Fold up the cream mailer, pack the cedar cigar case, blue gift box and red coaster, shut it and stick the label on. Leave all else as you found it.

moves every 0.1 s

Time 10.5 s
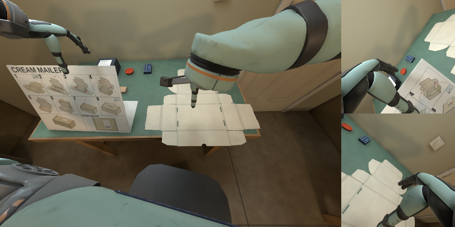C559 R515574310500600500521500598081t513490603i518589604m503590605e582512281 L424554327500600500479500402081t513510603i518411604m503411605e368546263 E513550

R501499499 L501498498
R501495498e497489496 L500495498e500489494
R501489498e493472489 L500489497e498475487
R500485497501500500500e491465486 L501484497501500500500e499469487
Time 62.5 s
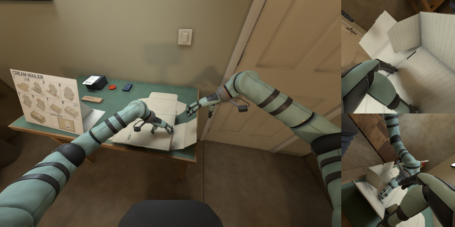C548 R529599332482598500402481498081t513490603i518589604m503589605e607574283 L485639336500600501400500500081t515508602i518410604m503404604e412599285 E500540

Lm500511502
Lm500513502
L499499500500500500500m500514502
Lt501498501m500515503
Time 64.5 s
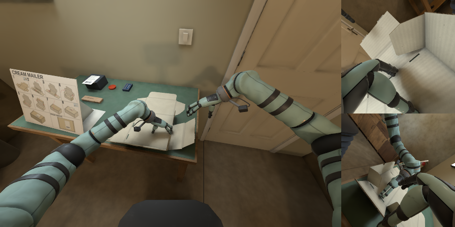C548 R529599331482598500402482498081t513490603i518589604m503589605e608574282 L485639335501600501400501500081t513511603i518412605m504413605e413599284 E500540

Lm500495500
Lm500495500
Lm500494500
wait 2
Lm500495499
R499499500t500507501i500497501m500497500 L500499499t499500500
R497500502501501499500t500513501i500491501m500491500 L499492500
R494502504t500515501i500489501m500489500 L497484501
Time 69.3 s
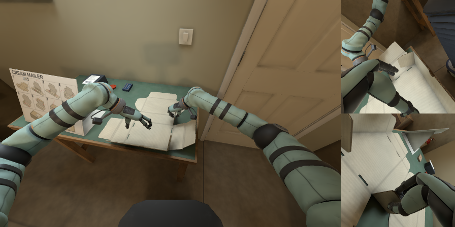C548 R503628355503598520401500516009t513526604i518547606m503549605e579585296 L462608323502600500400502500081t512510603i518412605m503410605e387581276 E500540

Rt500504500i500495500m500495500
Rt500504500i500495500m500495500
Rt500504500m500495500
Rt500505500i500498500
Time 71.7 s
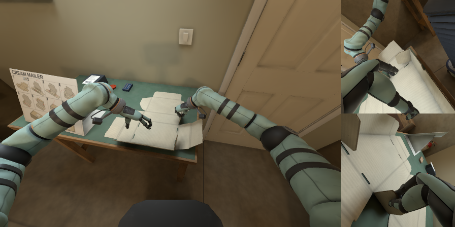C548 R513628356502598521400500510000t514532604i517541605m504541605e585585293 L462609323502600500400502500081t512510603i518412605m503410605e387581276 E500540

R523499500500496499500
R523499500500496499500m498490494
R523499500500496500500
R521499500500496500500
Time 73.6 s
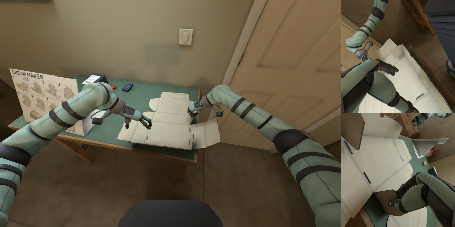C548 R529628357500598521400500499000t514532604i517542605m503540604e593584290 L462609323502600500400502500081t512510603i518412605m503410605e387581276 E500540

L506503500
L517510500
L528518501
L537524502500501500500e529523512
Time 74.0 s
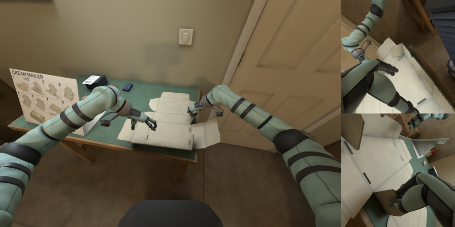C548 R529628357500598521400500499000t514532604i517542605m503540604e593584290 L469614323502600500400502500081t512510603i518412605m503410605e392585279 E500540

L537527501
L530529499
L519530497
L508530494
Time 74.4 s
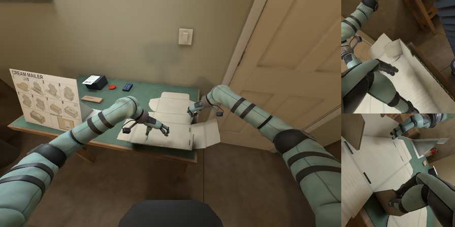C548 R529628356500598521400500499000t514532604i517542605m503540604e592584290 L481627323501600499400501501081t512510603i518412605m503410605e402594281 E500540

L502524491
Rt500531483m501496498 L502513488501498500500
L505505487501496500500
L506501486500495500500
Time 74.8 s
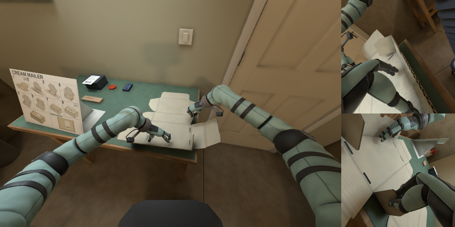C548 R529628357500598521400500499000t514532604i517542605m503541604e593584290 L483635319502600500400502498081t512510603i518412605m503410605e402600277 E500540

L506499486500495500500
L505499486500496500500
L505499487500496500500t502501500
L505500488500496499500
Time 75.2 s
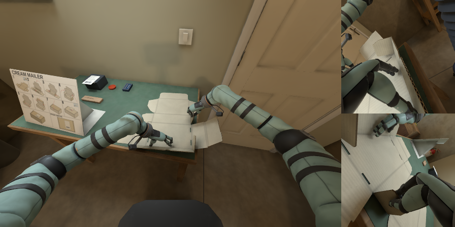C548 R529628357500598521400500499000t513532604i517542605m503541605e592584290 L486635314501600501400501491081t511510603i518412605m503410605e401601275 E500540

L503500491e502507495
L501499496t503501500
Rm501494497 Lt504501500
hold
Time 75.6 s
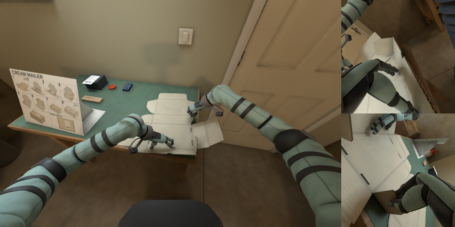C548 R529628356500598521400500499000t513532604i517542605m503542605e592584290 L487635312502600500401502489081t512510603i518412605m503410605e401603273 E500540

Lt504501500
Rt500516493i499489495m501497498
Rt501500500i500501500m500499500 L500498501
Rt500499500m500501500 L500496503500499500500
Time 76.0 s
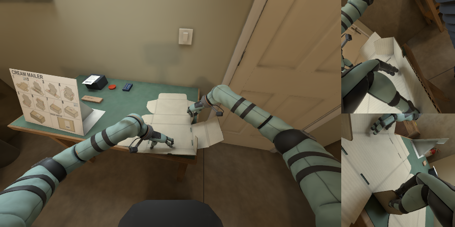C548 R529628357500598521400500499000t513531604i518542606m503542605e592584290 L487635312502600500401502489081t513511603i518412605m503410605e402603273 E500540

Rt500499500i500501500m500502500 L500495504
Rt499499500i500502501m500503500 L500494505t499500500
R500498499t499498499i500503500m500503500 L500493506t498500500
R500495499t499492499i500513500m500510500 L498491506500501500500
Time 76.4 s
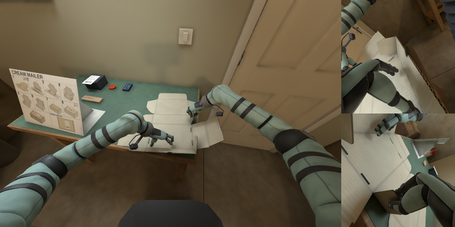C548 R529628356500598521400500499005t513528604i518546606m503545605e592584290 L487632315502600500401502489081t514511603i518412605m503410605e402601275 E500540

R500490499t500488500i500514499m500514500 L495487506500502500500
R500483499t500484500i500517499m500513500 L491480505500503500500
R499477498t500483501i500518499m501515501 L488474504500504501500
R498474497t500482500i500518499m501517501 L484472504500505501500
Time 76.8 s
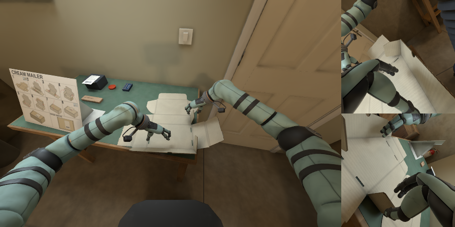C548 R529620356500598521400500499042t513510605i518567606m503563605e594581290 L482623317501600500400501494081t513511603i518412605m503410605e399595278 E500540

R497474497t500482500i500518500m500519501 L482472503500505500500
R491479491497501501500t500484499i500517500m500521500 L477475499500504502500
R481486481495501501500t500488498i500513499m500517499 L470481493501503504500
R472491473494501501500 L462486488502502505500e475485485
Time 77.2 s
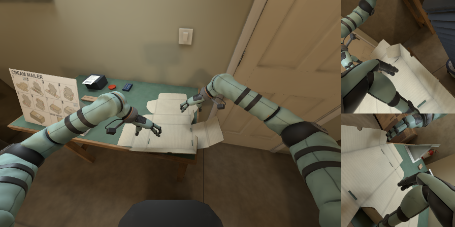C548 R523613350500599516400500500081t513492604i518587605m503587606e594576292 L470614316498600502400498500081t513511603i518412605m503410605e391586278 E500540

R466495467492501501500t500497499i500503499 L457489485502502506500
R464497465491502501500 L455491484502502506500
R464499466492502501500 L456492484502501506500
R470503471493501501500 L463493486502501506500
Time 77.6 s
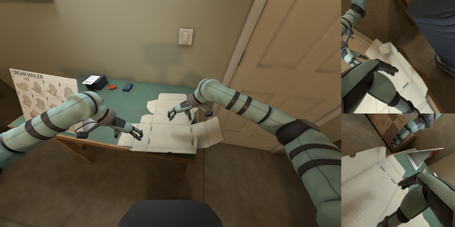C548 R509612337499600506400499503081t513490603i518588605m503589605e591576294 L453610311491599506400490501081t513511603i518412605m503410605e378578267 E500540

R480510480495500501500 L474495489501501505500
R489517488497500501500 L486496493
R497522495 L495498497500500501500
R500525498 L500499499500500501500
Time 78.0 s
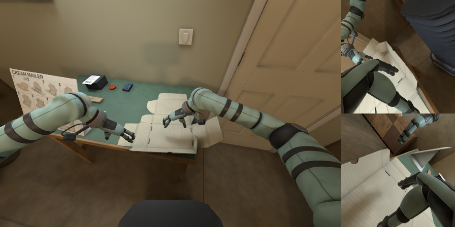C548 R503620331499600500400499504081t513490603i518588605m503589605e588581294 L445609308487599507401486502081t513511603i518412605m503410605e374573261 E500540

R501526499
R501525499
R501524499
R501520499500500500500
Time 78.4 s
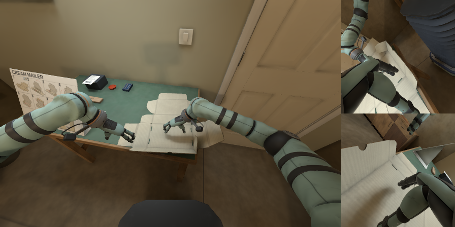C548 R503632331498600500400498503081t513490603i518588605m503589605e587588291 L445609308486599507401486502081t513511603i518412605m503410605e374573262 E500540

R500514499
R501511499
R501509499
R500506499
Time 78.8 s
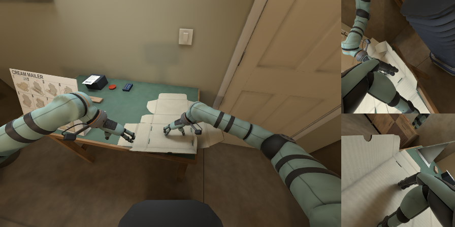C548 R503638331498600500400498503081t513490603i518588605m503589605e586591290 L445609308486599507401486502081t513511603i518412605m503410605e374573262 E500540

R500503499
R501501499
R501500499
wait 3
Rm500500501
hold
hold
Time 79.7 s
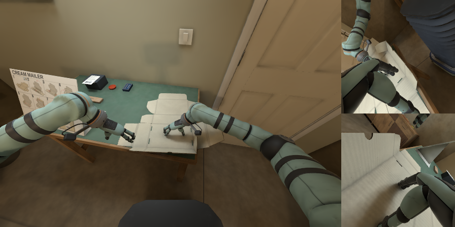C548 R503639332498600500400498503081t513490603i518588605m503589605e585592290 L445609308486599507401486502081t513511603i518412605m503410605e374573262 E500540

R501502499
R501505499
R500507499
R500507499
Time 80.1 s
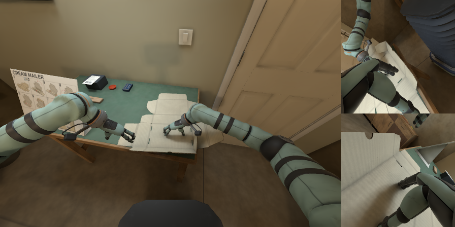C548 R503639332497600501400497504081t512489603i518588605m503589605e585592290 L445609308486599507401486502081t513511603i518412605m503410605e374574263 E500540

R501507499m500501501
hold
Rt501501500
hold
R501508499
hold
R501509499t501502500
Rt502503500
Rt502504501
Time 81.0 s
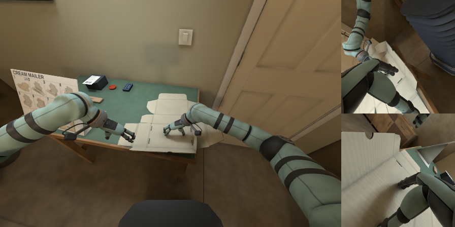C548 R503639332497600501400497504081t512489602i518588605m504590605e585592290 L445609308486599507401486502081t513511603i518412605m503410605e374574263 E500540

Rt502505501m500501501 Li499499500m500506501
Rt502506502 Li498499499m500528496
Rt502508502 Li496499499m501547478
Li496499499m501543463
